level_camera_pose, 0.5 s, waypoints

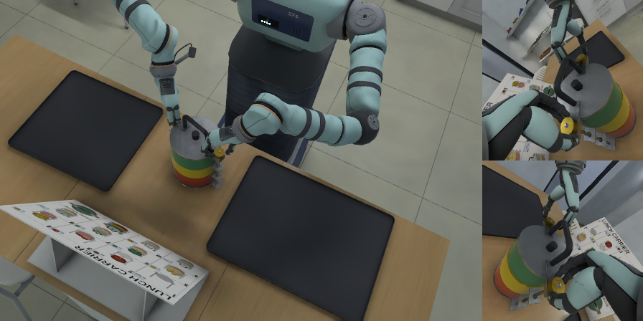R -101 941 665, 0 100 0, 17 0 -99, 22, tips 13 23 103, 20 58 105, 5 58 104. L 23 940 558, 0 100 0, 100 0 8, 28, tips 13 -19 105, 20 -59 106, 5 -60 106. Base. Camera 1125, 7 87 49, 100 -8 0
R475735416500600500517500401022t500500500i500500500m500500500 L506735389500600500600500508028t500500500i500500500m500500500 B500500500

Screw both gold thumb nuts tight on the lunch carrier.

R475735416500600500517500401027t500496501i500502501m500502501 L505735389500600500599500517028t501501499m500501500
